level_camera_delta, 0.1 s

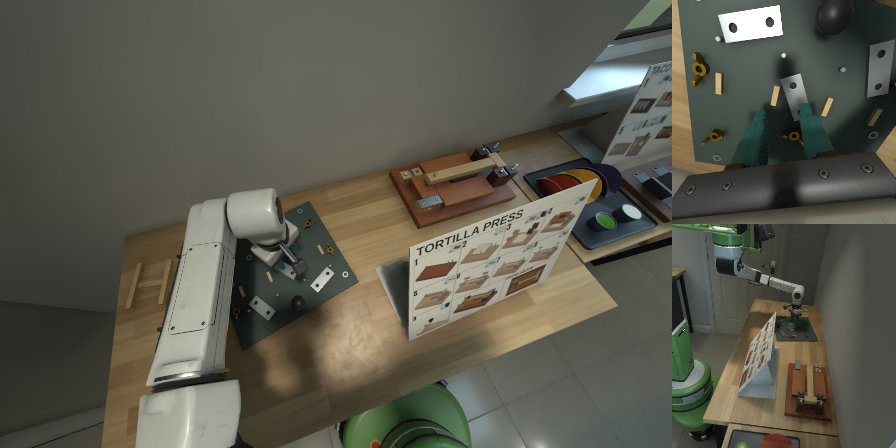R -126 546 184, 1 100 0, -60 0 -80, 37. Base. Head -17 63. Camera 618, 0 89 45, 100 0 0

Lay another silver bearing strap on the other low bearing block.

R478508493500486500500 B500500500 E501500
